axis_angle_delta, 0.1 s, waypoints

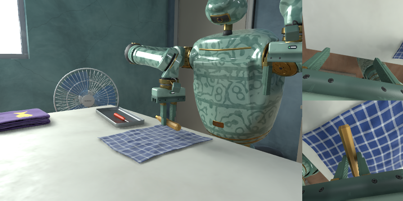R 476 17 65, 0 -1 -100, 98 -22 0, 22. L 416 387 208, 0 0 -100, 0 -100 0, 110. Base. Camera 1022 625 288, -60 -78 -18, -79 61 1

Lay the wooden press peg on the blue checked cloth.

right position: -2.0 -1.7 -3.3; rotation: 0.00 0.00 1.00 11.8; gripper: 1.7
left position: 0.0 0.0 0.0
base: 0.0 0.0 0.0
